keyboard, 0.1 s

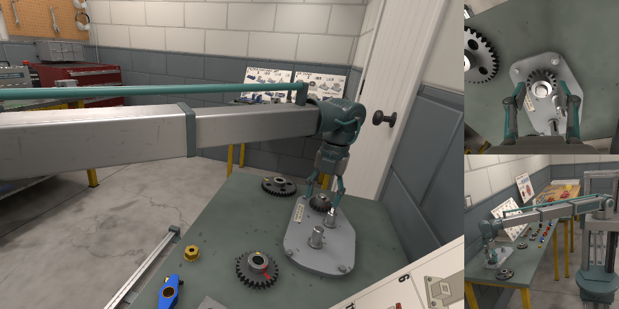R 268 348 554, 0 100 0, 83 0 -56, 57. Base. Camera 399, 3 39 92, 100 -7 0

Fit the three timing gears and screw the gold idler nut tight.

> r8 z4
